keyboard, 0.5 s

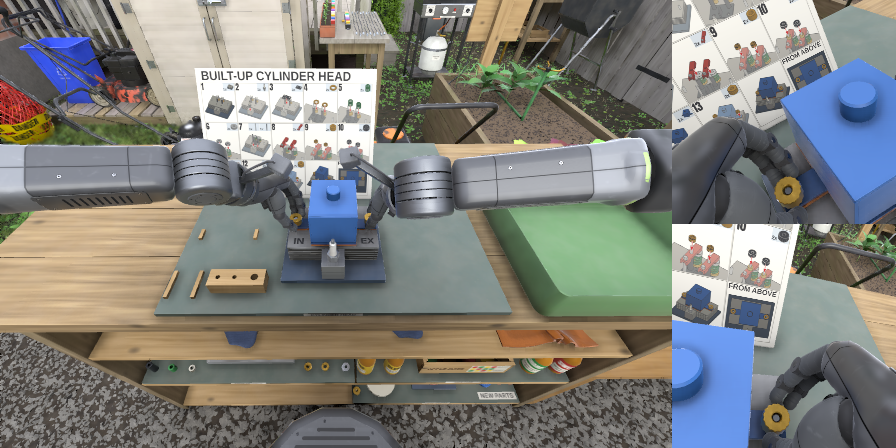R 74 399 391, -31 94 13, 37 0 93, 26, tips 14 25 124, 24 65 125, 6 68 126, -10 41 58, -22 41 53. L -84 402 389, 34 94 -6, -14 -1 -99, 25, tips 16 -26 124, 24 -66 125, 6 -66 125, -9 -40 58, -22 -41 52. Base. Head 0 45. Camera 497, 0 73 68, 100 0 0

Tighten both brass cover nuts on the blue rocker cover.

R> f1 w1 k1 q38 x1 thumb 1 0 -1 index 0 1 0 middle -1 -1 -1 ring 0 -2 4 little -1 0 2 L> r1 s1 q38 index 0 -2 0 ring 0 0 2 little 0 0 2
